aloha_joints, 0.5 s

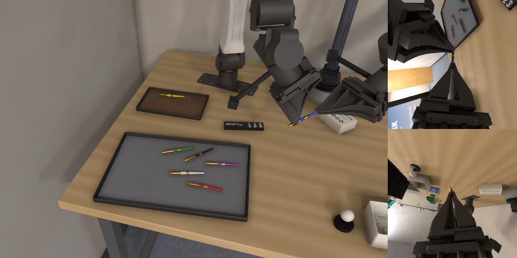R joints 35 4 103 54 56 -86, 330 -43 927, -9 62 -78, -82 -49 -29, 5. L joints 51 -24 147 -5 102 99, 291 7 949, 71 -53 -46, -39 24 -89, 3. Camera 958 12 1398, -69 -33 -64, -43 90 0
[0.883, -0.420, 2.574, -0.091, 1.779, 1.724, 0.04, 0.602, 0.073, 1.793, 0.935, 0.977, -1.498, 0.07]

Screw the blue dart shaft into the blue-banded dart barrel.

[0.883, -0.420, 2.574, -0.240, 1.715, 0.802, 0.00, 0.603, 0.073, 1.793, 0.936, 0.973, -1.498, 0.01]
